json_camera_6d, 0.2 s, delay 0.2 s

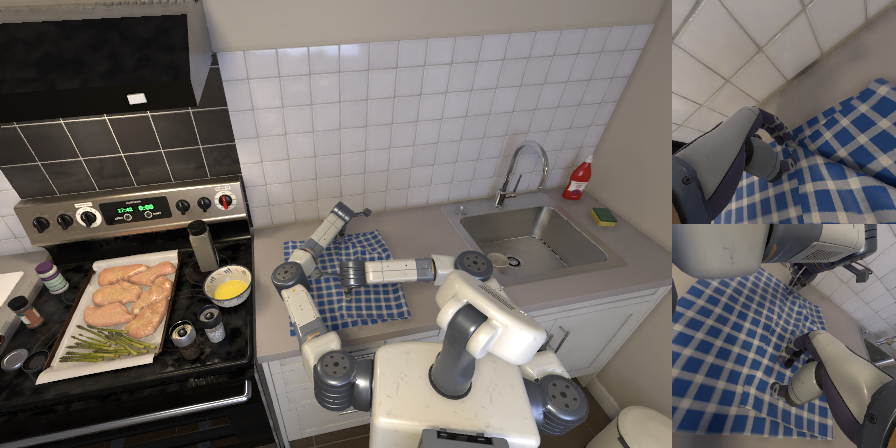R 40 223 1157, 2 78 62, 6 -62 78, 30, tips 15 24 124, 23 70 125, 6 69 125, -10 40 66, -21 39 60. L 13 53 1435, 2 78 62, 25 60 -76, 26, tips 15 -26 124, 24 -67 125, 6 -67 125, -10 -40 66, -22 -39 59. Base. Camera 1878, -2 -78 -62
{"right": {"position": [0.040, 0.223, 1.157], "rotation": [-0.998, -0.026, 0.060, 0.063, -0.620, 0.782], "gripper": 0.030, "thumb": [0.015, 0.024, 0.124], "index": [0.023, 0.070, 0.125], "middle": [0.006, 0.069, 0.125], "ring": [-0.010, 0.040, 0.066], "little": [-0.021, 0.039, 0.060]}, "left": {"position": [0.013, 0.053, 1.435], "rotation": [0.967, -0.174, 0.186, 0.253, 0.599, -0.760], "gripper": 0.026, "thumb": [0.015, -0.026, 0.124], "index": [0.024, -0.067, 0.125], "middle": [0.006, -0.067, 0.125], "ring": [-0.010, -0.040, 0.066], "little": [-0.022, -0.039, 0.059]}, "base": [0.000, 0.000, 0.000]}

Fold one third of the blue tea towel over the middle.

{"right": {"position": [0.040, 0.224, 1.157], "rotation": [-0.998, -0.026, 0.060, 0.063, -0.620, 0.782], "gripper": 0.030, "thumb": [0.015, 0.025, 0.124], "index": [0.024, 0.069, 0.126], "middle": [0.006, 0.069, 0.126], "ring": [-0.010, 0.040, 0.066], "little": [-0.021, 0.039, 0.059]}, "left": {"position": [0.013, 0.067, 1.447], "rotation": [0.967, -0.174, 0.186, 0.254, 0.599, -0.759], "gripper": 0.026, "thumb": [0.015, -0.026, 0.124], "index": [0.024, -0.067, 0.125], "middle": [0.006, -0.068, 0.125], "ring": [-0.010, -0.040, 0.066], "little": [-0.022, -0.039, 0.059]}, "base": [0.000, 0.000, 0.000]}
